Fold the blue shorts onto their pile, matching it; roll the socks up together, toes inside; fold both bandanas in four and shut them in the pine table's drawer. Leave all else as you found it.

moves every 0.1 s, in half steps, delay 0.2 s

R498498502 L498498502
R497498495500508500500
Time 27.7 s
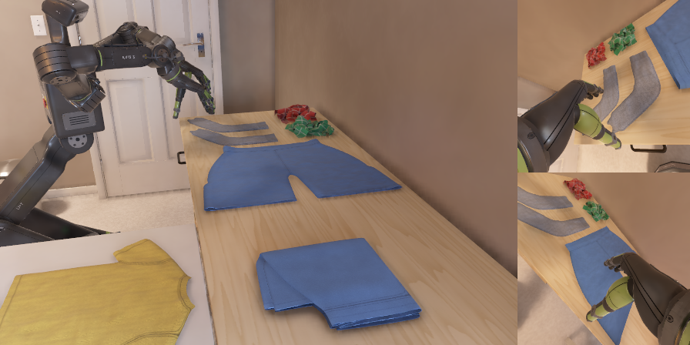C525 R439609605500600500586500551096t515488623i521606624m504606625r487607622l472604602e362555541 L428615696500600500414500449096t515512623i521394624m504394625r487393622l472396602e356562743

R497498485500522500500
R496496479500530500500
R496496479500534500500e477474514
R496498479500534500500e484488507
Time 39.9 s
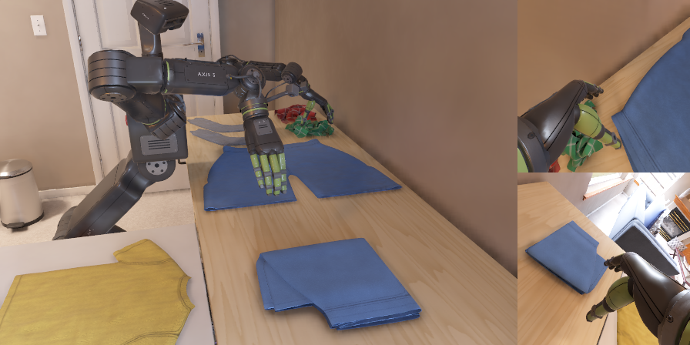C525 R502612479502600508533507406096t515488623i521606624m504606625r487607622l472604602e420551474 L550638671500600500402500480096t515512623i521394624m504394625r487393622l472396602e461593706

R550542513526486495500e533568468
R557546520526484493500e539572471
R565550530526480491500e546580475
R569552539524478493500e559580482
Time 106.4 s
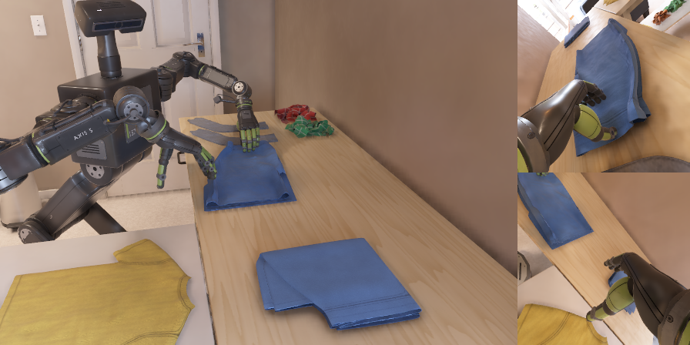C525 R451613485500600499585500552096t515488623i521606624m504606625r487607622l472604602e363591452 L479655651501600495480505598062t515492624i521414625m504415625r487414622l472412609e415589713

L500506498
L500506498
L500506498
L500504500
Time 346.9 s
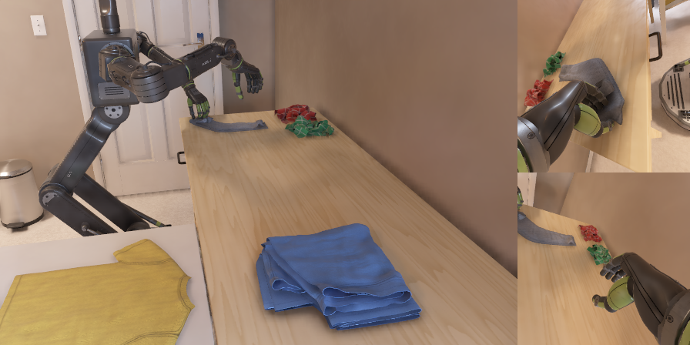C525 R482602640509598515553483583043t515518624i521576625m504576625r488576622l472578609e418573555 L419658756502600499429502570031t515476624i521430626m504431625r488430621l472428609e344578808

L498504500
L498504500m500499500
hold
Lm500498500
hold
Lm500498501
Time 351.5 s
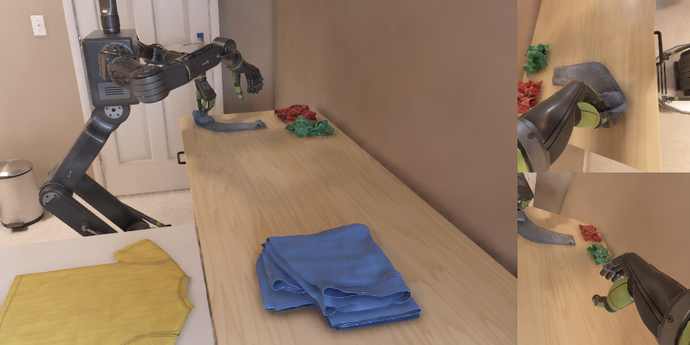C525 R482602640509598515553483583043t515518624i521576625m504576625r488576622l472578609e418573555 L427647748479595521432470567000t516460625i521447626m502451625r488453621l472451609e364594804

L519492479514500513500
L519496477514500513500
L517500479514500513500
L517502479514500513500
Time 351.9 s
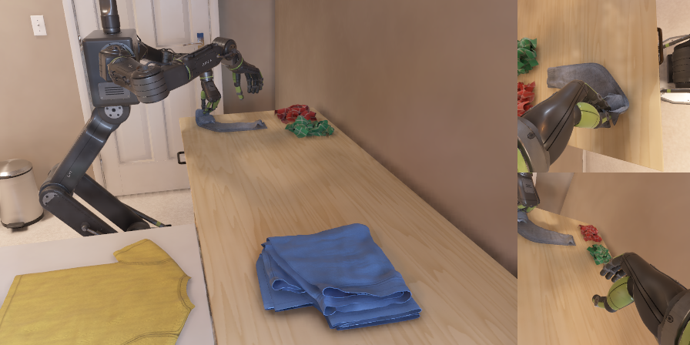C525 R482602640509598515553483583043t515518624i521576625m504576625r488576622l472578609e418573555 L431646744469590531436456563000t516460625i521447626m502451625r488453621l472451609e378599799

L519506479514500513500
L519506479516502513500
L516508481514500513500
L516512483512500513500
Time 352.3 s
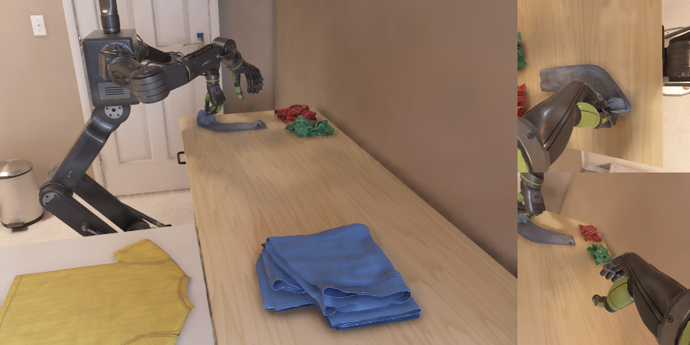C525 R482602640509598515553483583043t515518624i521576625m504576625r488576622l472578609e418573555 L435647739460582540442443558000t516460625i521447626m502451625r488453621l472451609e391602792

L515514485512500511500
L513516484512502511500e537498469
L511518486510500510500e535494470
L511518488509500508500e530494474
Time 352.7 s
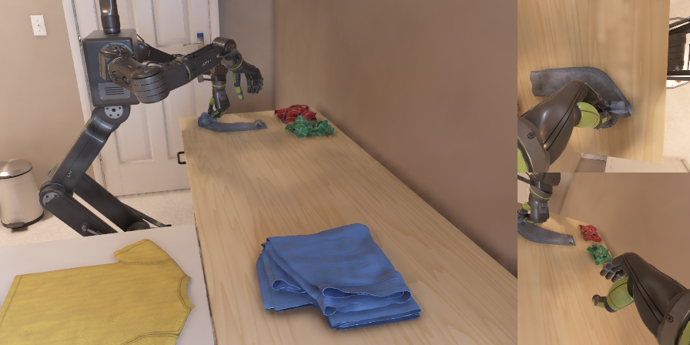C525 R482602640509598515553483583043t515518624i521576625m504576625r488576622l472578609e418573555 L439649736452574547448433552000t516460625i521447626m502451625r488453621l472451609e400604784

L508514491507500506500e523496480
L503506496e512496490
hold
hold
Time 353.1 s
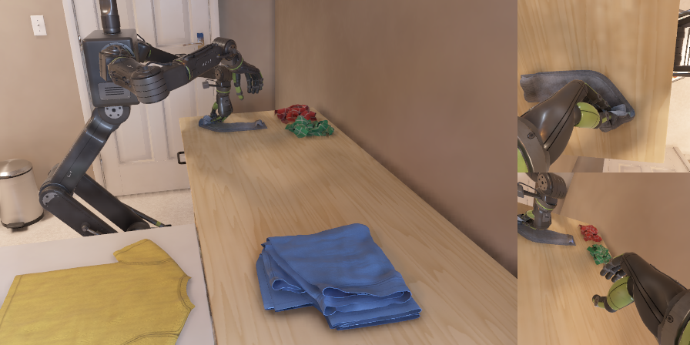C525 R482602640509598515553483583043t515518624i521576625m504576625r488576622l472578609e418573555 L441653733448568552452427548000t516460625i521447626m502451625r488453621l472451609e407603778

hold
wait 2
L500500502
hold
hold
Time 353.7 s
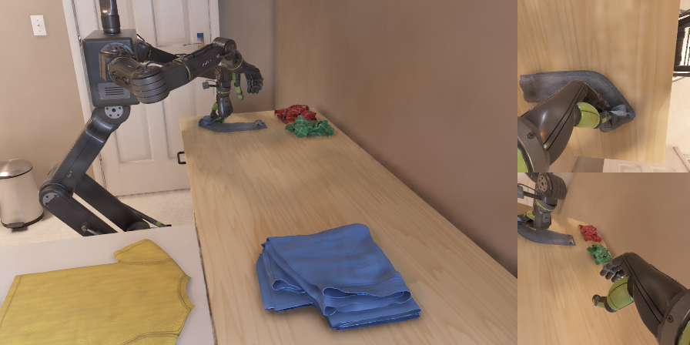C525 R482602640509598515553483583043t515518624i521576625m504576625r488576622l472578609e418573555 L441653733448568552452427548000t516460625i521447626m502451625r488453621l472451609e407603778

L498498502
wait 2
L498494502490500490500
L500492500480500479500t503472487i499515494m502502498r499494501l498494501
L502494498475500474500t500499497i500495499m501487500r499486501l498483502
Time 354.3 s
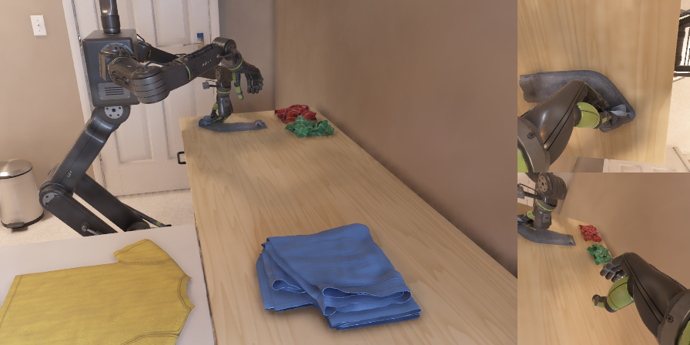C525 R482602640509598515553483583043t515518624i521576625m504576625r488576622l472578609e418573555 L441653734448569551452427549000t516460625i521447626m502451625r488453621l472451609e407603778

L503498496473500472500t499521500i499480499m501480501r499475502l500475500
L505500495473500472500t499526500i499479499m501477500r500475500
L505500495473500474500t500523500i499481499m501483500r501485499l501491499
L506500493474500476500t500509500i500492500m501492500r501494498l501493499
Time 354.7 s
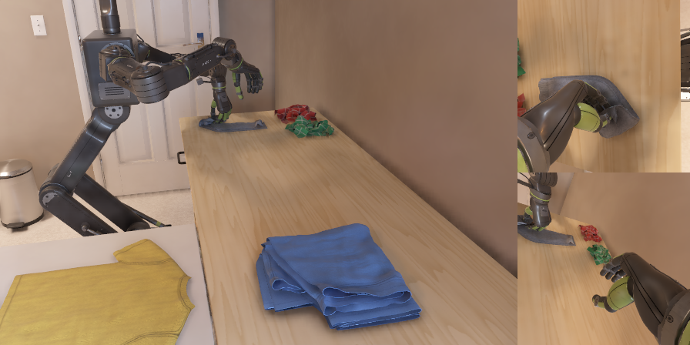C525 R482602640509598515553483583043t515518624i521576625m504576625r488576622l472578609e418573555 L443653732464586536439449561019t515469624i521435626m503435625r487434623l471431611e399603786

L506500493476500477500t500501500i500498500m500498500
L506500493478500479500r500499500
L508500493481500482500
L508500491487500485500
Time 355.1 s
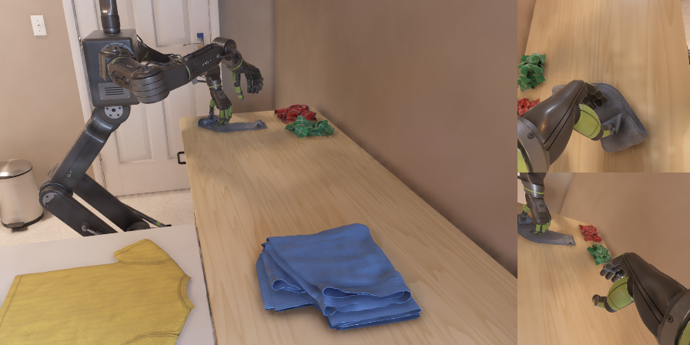C525 R482602640509598515553483583043t515518624i521576625m504576625r488576622l472578609e418573555 L445653730480596520432472568045t515483624i521423626m504423625r488424621l472422609e389605792

L508500491488500487500
L506500491491498492500
L506500493493498494500
hold
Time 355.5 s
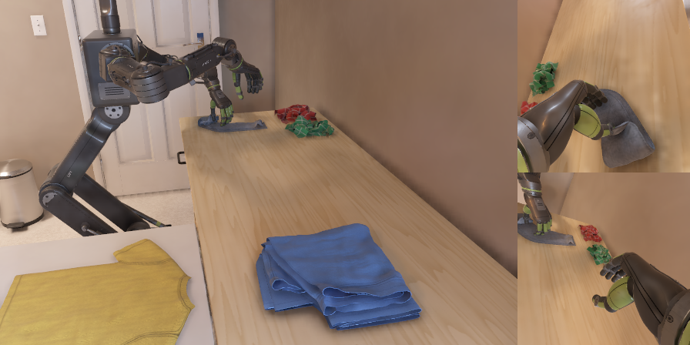C525 R482602640509598515553483583043t515518624i521576625m504576625r488576622l472578609e418573555 L447654728491599510430486570044t515483624i521423626m504423625r488423622l472421609e383606794

L500498500498500498500
hold
hold
hold
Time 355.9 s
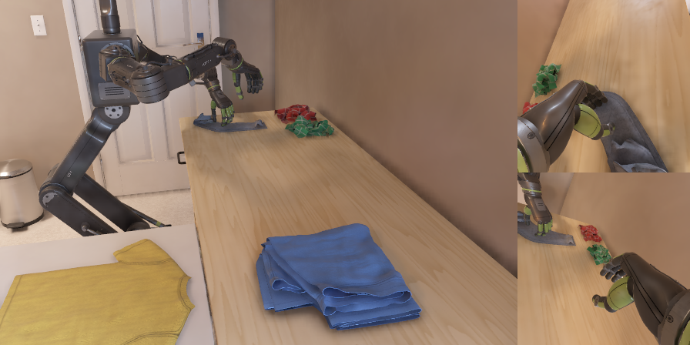C525 R482602640509598515553483583043t515518624i521576625m504576625r488576622l472578609e418573555 L448654727493599507430490570044t515483624i521423626m504423625r488423622l472421609e382607794

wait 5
L495476503496500497500t500501500i500499500m500499500r500499500l500499500
L490452508493500494500
L482444517491500492500
L474448525491500492500
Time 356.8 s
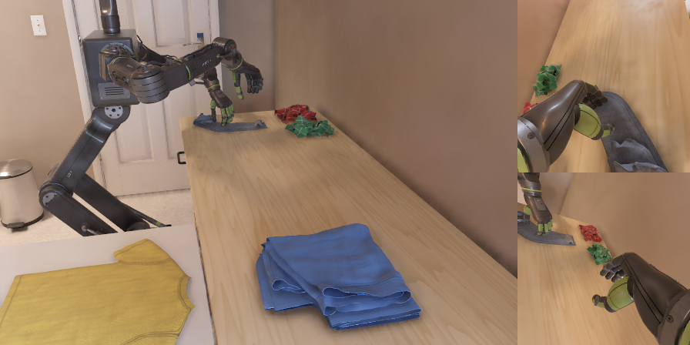C525 R482602640509598515553483583043t515518624i521576625m504576625r488576622l472578609e418573555 L448652727493600507430491570045t515483624i521423626m504423625r488423622l472421609e382606795

L464460535491500492500
L457472542491500492500
L454486546491500492500
L453494549491500492500
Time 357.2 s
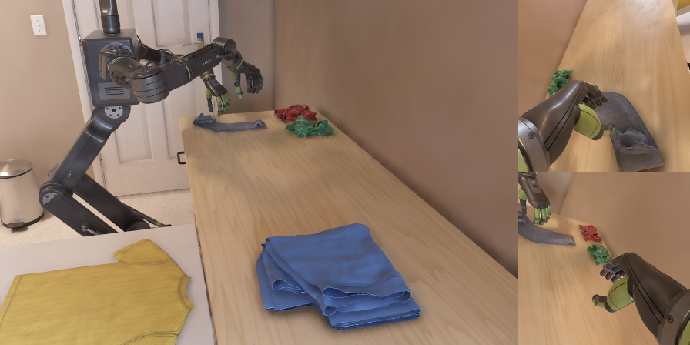C525 R482602640509598515553483583043t515518624i521576625m504576625r488576622l472578609e418573555 L443641732499600500429499571046t515483624i521422626m504423625r488422622l472420609e373599801

L451500549491500492500
L451502547491500492500
L459504540493500492500
L464508535495500495500
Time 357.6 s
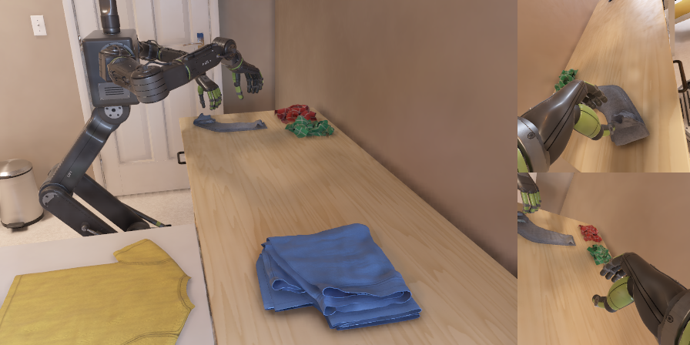C525 R482602640509598515553483583043t515518624i521576625m504576625r488576622l472578609e418573555 L434640741505600494430508571046t515483624i521422626m504423625r488422622l472420609e355588807

L472514529495500495500
L477520522495500495500
L487526512496500497500
L496528501498500500500
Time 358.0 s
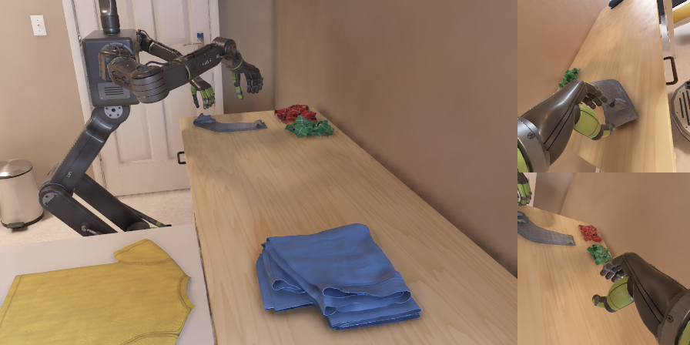C525 R482602640509598515553483583043t515518624i521576625m504576625r488576622l472578609e418573555 L426642749510599490430515570046t515484624i521422626m504423625r488422622l472420609e344576808

L504526493
L508522489
L508522489
L506520489
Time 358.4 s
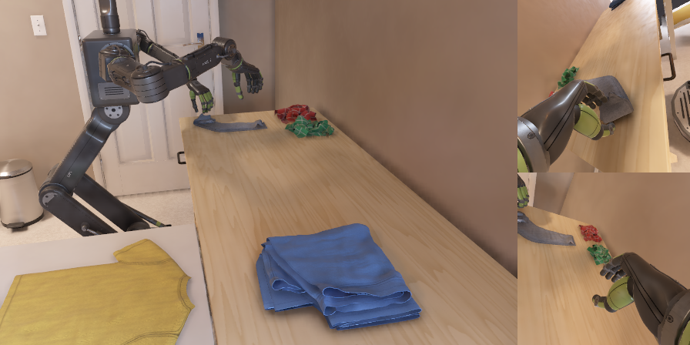C525 R482602640509598515553483583043t515518624i521576625m504576625r488576622l472578609e418573555 L425648750512599488430517570046t515484624i521422626m504423625r488422622l472420609e344577808

L506520491
L508518491
L508518491
L506516491
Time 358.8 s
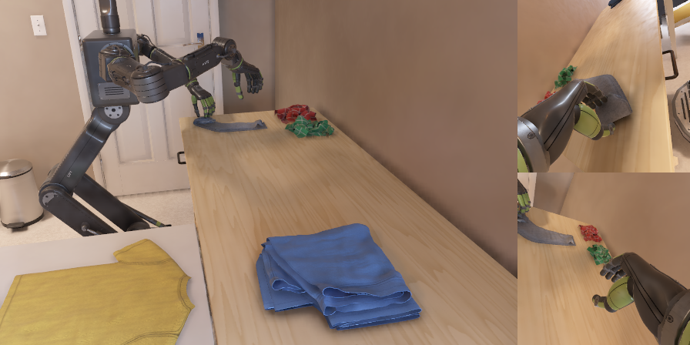C525 R482602640509598515553483583043t515518624i521576625m504576625r488576622l472578609e418573555 L427653747512599488430517570046t515484624i521422626m504423625r488422622l472420609e347583807

L503510495
hold
hold
hold
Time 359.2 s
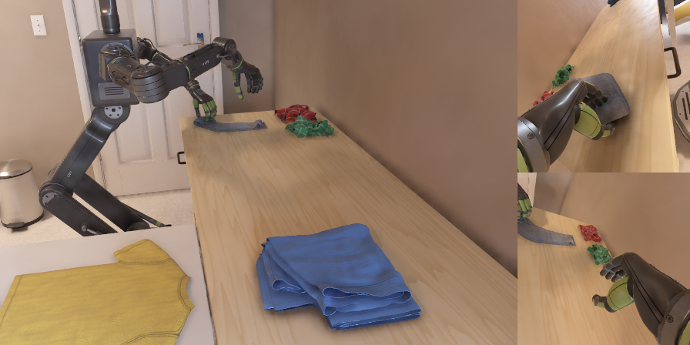C525 R482602640509598515553483583043t515518624i521576625m504576625r488576622l472578609e418573555 L429656746512599488430517570046t515484624i521422626m504423625r488422622l472420609e348586807

hold
hold
L498496498
hold
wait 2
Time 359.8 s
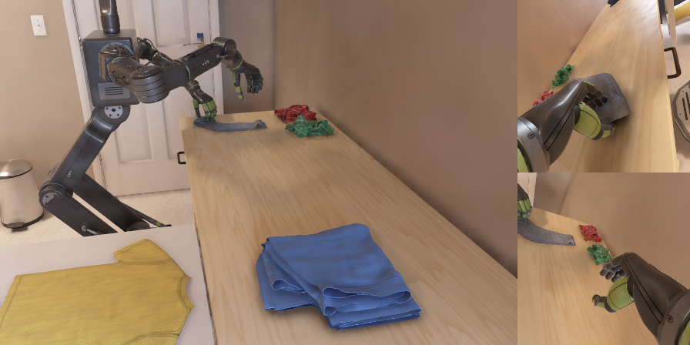C525 R482602640509598515553483583043t515518624i521576625m504576625r488576622l472578609e418573555 L429656746512599488430517570046t515484624i521422626m504423625r488422622l472420609e348586807

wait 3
L500502500
L500504500
L498506500502500500500
L498506500
hold
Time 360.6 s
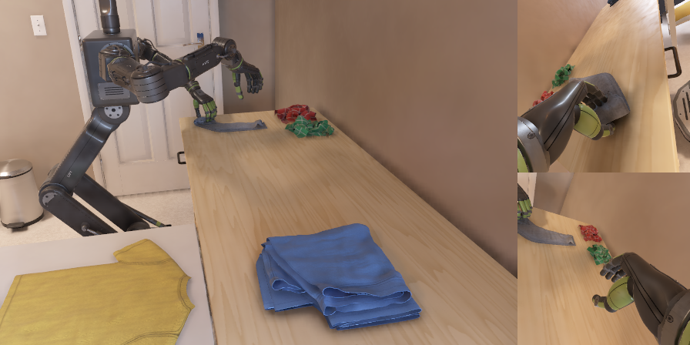C525 R482602640509598515553483583043t515518624i521576625m504576625r488576622l472578609e418573555 L429657746512599488430517570046t515484624i521422626m504423625r488422622l472420609e349586807

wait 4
L500500500
L500502500
hold
L498502500
hold
hold
hold
